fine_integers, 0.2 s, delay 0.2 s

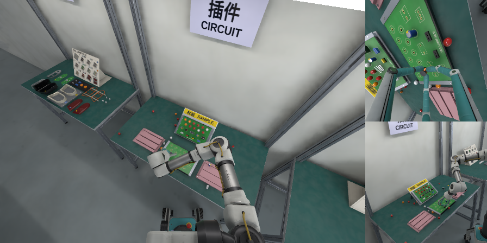R 531 93 822, 47 -21 -86, -2 97 -25, 11, tips 0 -14 199, 6 3 198, -13 8 199. Base. Camera 76 -3 1881, 58 0 -81, 0 -100 0
53123,9279,82234,-1151,26320,-3279,1127,0,-1387,19877,621,330,19846,-1292,800,19894,0,0,0

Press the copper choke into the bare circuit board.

52933,9168,80501,-1354,27525,-2745,0,0,-550,19627,442,156,19790,-513,-180,19512,3,4,-4
